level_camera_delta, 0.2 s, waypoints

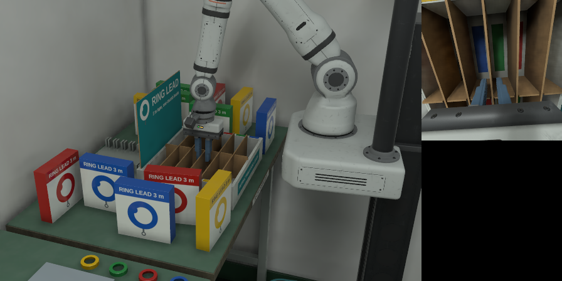R -19 704 1375, 0 100 0, -94 0 33, 18. Base. Camera 772, 0 43 90, 100 -1 0

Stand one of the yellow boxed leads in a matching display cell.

R501494500500500500500 B500500500
